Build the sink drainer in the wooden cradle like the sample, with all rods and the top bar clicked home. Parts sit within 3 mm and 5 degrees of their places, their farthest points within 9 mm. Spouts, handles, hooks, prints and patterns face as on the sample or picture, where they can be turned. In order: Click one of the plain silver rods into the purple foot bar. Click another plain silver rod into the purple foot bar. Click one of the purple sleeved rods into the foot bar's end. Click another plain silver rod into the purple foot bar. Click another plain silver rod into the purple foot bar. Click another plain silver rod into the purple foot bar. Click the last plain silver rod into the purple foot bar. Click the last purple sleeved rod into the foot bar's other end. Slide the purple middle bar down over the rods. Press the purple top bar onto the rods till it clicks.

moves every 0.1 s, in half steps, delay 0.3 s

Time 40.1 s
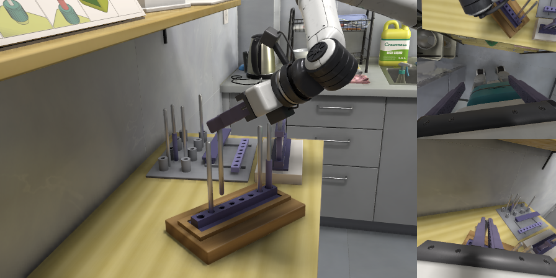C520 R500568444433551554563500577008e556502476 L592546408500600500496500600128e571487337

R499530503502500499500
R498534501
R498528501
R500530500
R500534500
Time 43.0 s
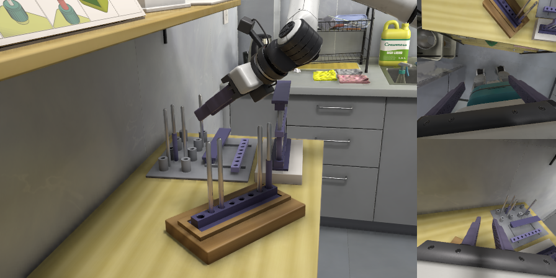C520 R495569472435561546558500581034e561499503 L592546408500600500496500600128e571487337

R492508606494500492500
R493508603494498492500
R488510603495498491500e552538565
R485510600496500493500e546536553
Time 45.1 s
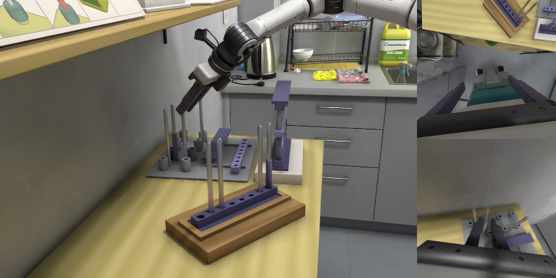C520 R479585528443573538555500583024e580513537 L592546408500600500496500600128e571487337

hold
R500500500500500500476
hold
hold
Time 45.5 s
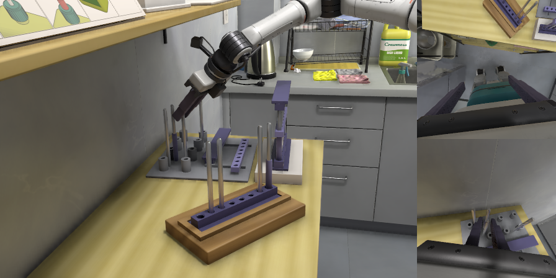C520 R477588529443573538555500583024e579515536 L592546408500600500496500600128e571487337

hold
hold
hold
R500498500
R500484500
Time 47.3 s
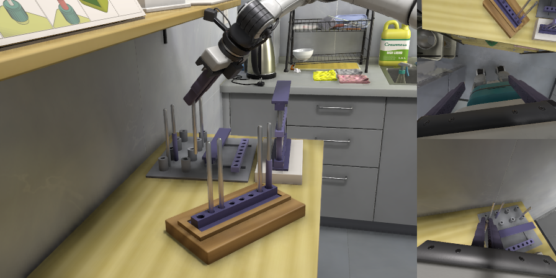C520 R487570500444573540558500581008e574504528 L592546408500600500496500600128e571487337

R529498408500502500500
R531498407499504498500
R531498407499504498500
R530496410500504500500
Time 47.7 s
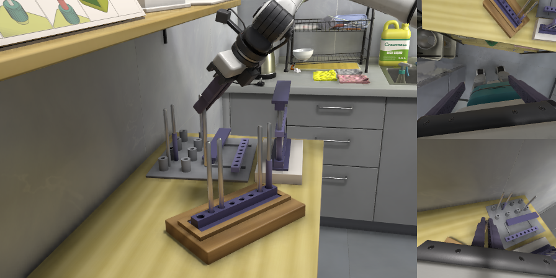C520 R493569479445573541560500580008e567501516 L592546408500600500496500600128e571487337

R526498421
R521498437500502500500
R514498454
R510500468
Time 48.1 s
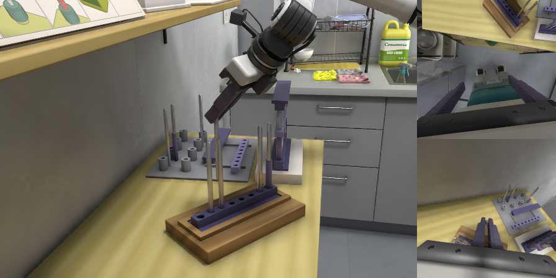C520 R500569459447573543563500578008e560499501 L592546408500600500496500600128e571487337

R505500484
hold
hold
R509514491
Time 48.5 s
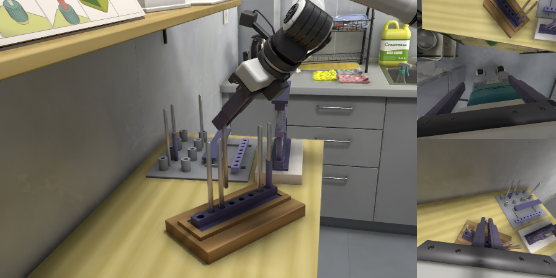C520 R503569450447573543563500577008e558499491 L592546408500600500496500600128e571487337

R519530481
R515534485
R504530495
R500530500
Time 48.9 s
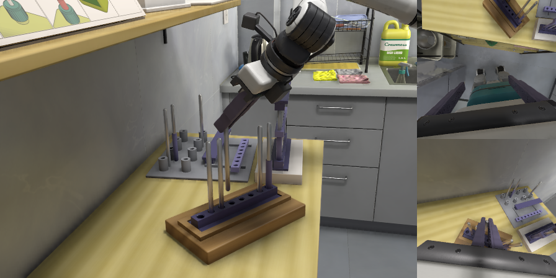C520 R504571449447573543563500577008e558500490 L592546408500600500496500600128e571487337

R500534500
R500536500
R500536500
R500522500
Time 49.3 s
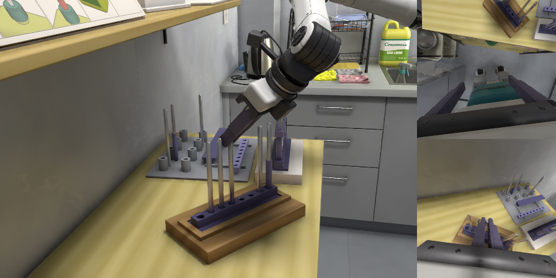C520 R506578448447573543563500577008e556503488 L592546408500600500496500600128e571487337

R500522500
hold
hold
R500512500
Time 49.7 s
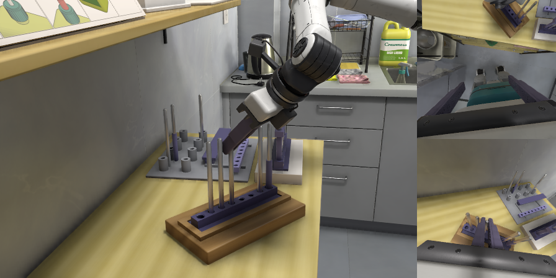C520 R506581447447572544563500577008e555506487 L593546408500600500496500600128e571487337

R500504500499500498510
R500502500499500498507
R500502500
hold
hold
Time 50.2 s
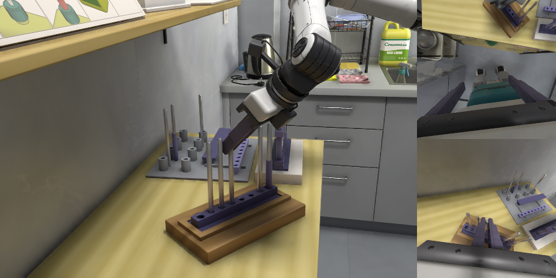C520 R506581447447573544563500577008e555505487 L592546408500600500496500600128e571487337

hold
R500496500e504490498
R500476500
R499454503
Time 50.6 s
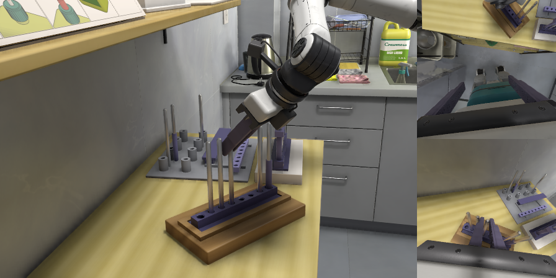C520 R506581447447573544563500577015e555505487 L592546408500600500496500600128e571487337

R495438512
R490438528501498502519
R478460557502494504500
R466490583504492503500
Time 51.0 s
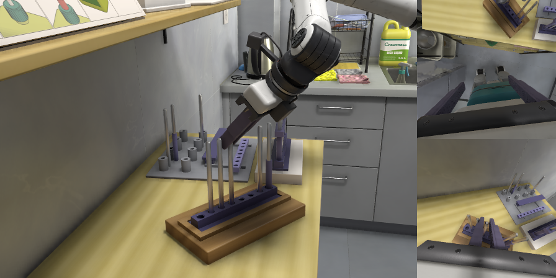C520 R506576448447573543563500577015e557502488 L592546408500600500496500600128e571487337

R462508596504492503500
R462510596503492505500
R464510595504492507500
R467510596505492504500
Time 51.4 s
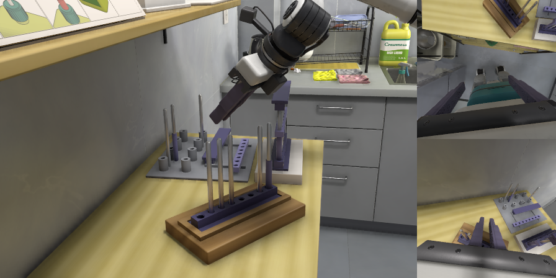C520 R501568459445572542561500580019e561498499 L592546408500600500496500600128e571487337

R465510597505492504500
R465508597503492505500
R464508595504492507500
R464508595504492507500e538518552
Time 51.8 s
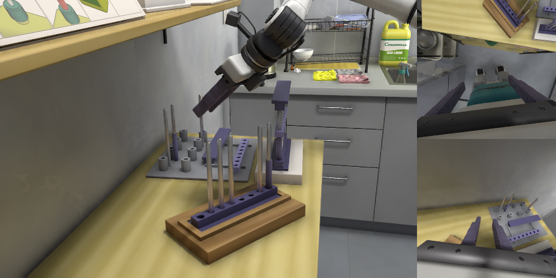C520 R493570480439568541555500583034e567501517 L592546408500600500496500600128e571487337

R461512595503494505500e537526549
R457510590503494505500e532536544
R456514575502494504500
R455512557
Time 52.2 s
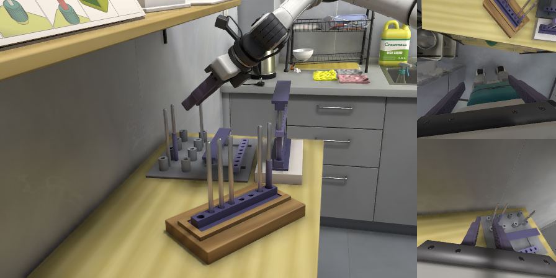C520 R485572501434565538550500587034e576505530 L592546408500600500496500600128e571487337

R463510537501498502500
R473508521
R485504510
hold
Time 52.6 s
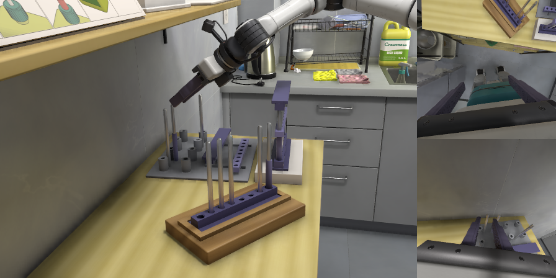C520 R476574518431563536547500588034e580511536 L592546408500600500496500600128e571487337

hold
hold
hold
R490516503500500500490
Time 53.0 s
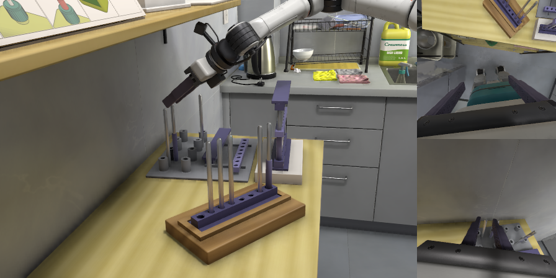C520 R472575521431562536546500589034e579512536 L592546408500600500496500600128e571487337

R480534508
R472548512
R471548513501502502500
R476536510
R484524508
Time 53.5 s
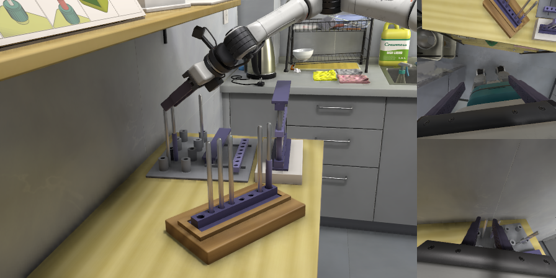C520 R470579522431562536546500589034e577513534 L592546408500600500496500600128e571487337

R491510505
hold
hold
R500500500500500500475
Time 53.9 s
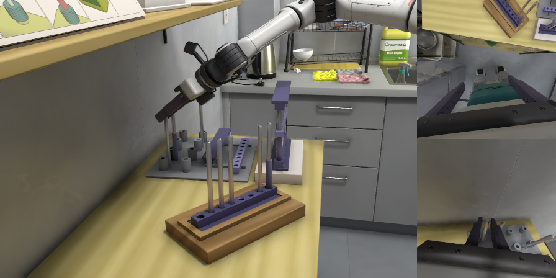C520 R464587524431562537547500588024e573517531 L592546408500600500496500600128e571487337

hold
hold
hold
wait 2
R500496500
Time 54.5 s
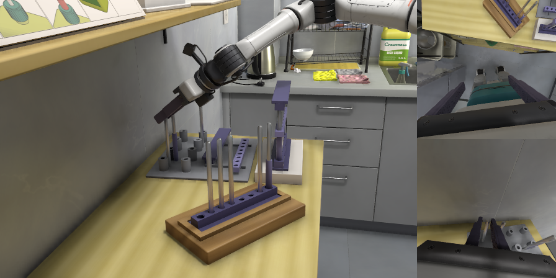C520 R464588524431562537547500588024e573518531 L592546408500600500496500600128e571487337

R500484500
R500468500
R503448496
R506434490
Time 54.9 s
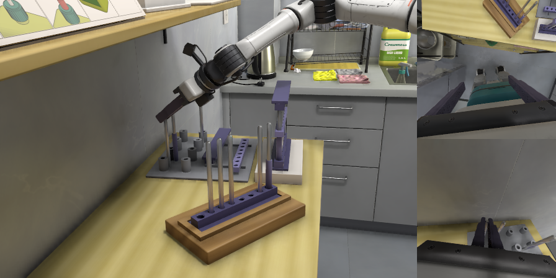C520 R464587524431562537547500588008e573518531 L592546408500600500496500600128e571487337

R521438467
R538452442500502500500e504468495
R547472426500504500500
R551488420499506498500
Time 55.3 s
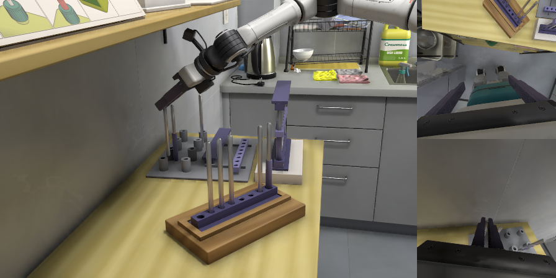C520 R465577523431562537547500588008e575513532 L592546408500600500496500600128e571487337

R551496417
R551498417500504500500
R551498417500504500500
R551498417500504500500
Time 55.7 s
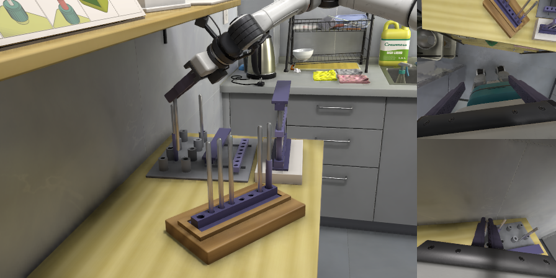C520 R474570509432562538549500587008e575508530 L592546408500600500496500600128e571487337

R551498417500504500500
R551498417501504497500e469482444
R551498417501504497500e469484440
R551498417500506500500e469488435
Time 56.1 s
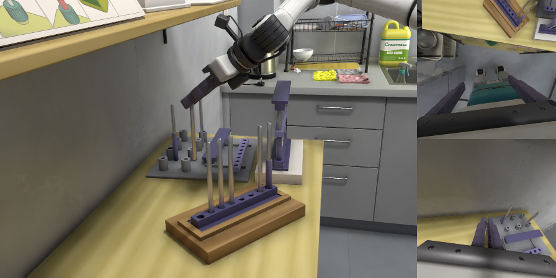C520 R486569490432562540551500586008e570506524 L592546408500600500496500600128e571487337

R551500417
R550498418500504500500
R545498430
R537498440499502498500
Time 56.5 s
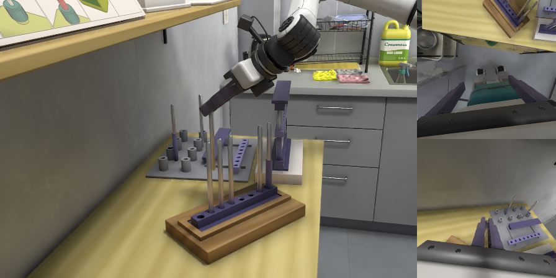C520 R497569472434562543554500584008e563503511 L592546408500600500496500600128e571487337

R525498458499502498500
R517500473500502500500e497488468
R509500486e501486479
hold
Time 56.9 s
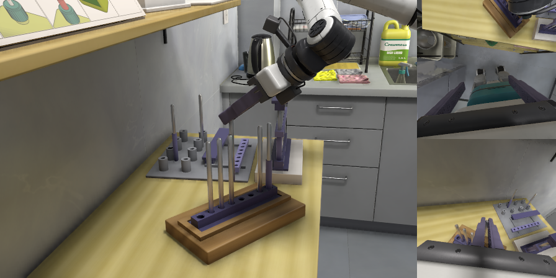C520 R507568457435562544556500583008e559502497 L592546408500600500496500600128e571487337

hold
hold
hold
R504514498
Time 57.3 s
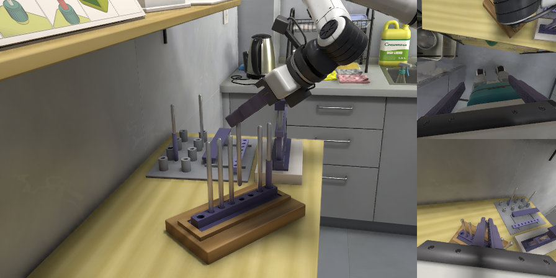C520 R509568453436562545557500582008e558500493 L592546408500600500496500600128e571487337

R509530495
R506534495
R501530497
R500530500
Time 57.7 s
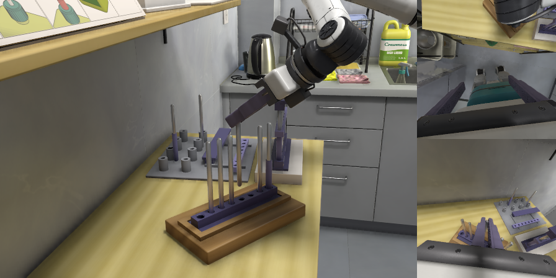C520 R509569453436562545557500582008e558500493 L592546408500600500496500600128e571487337

R500532500
R500536500
R500536500
R500524500
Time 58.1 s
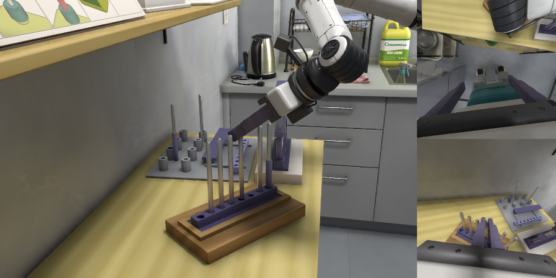C520 R510576452436562545557500582008e556504491 L592546408500600500496500600128e571487337

hold
hold
hold
R501512502
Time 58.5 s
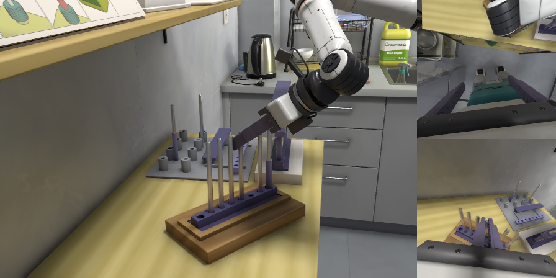C520 R510580452435561545557500582008e555507490 L593546408500600500496500600128e571487337

R501504502498500496510
R500502500499500498506
hold
hold
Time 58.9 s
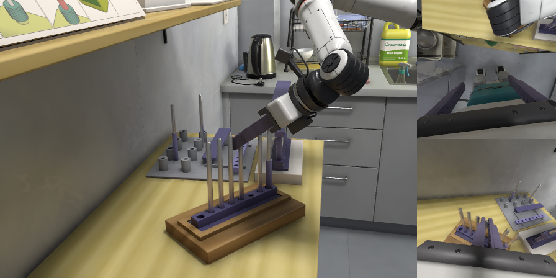C520 R510580452435561545557500582008e555507490 L592546408500600500496500600128e571487337

hold
hold
R500496500
R500476500
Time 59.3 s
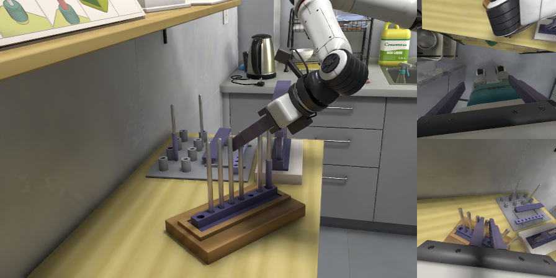C520 R510580452435562545557500582014e555507490 L592546408500600500496500600128e571487337

R499454503
R498440514499500498500
R498440530498498496520
R491464561497496495500
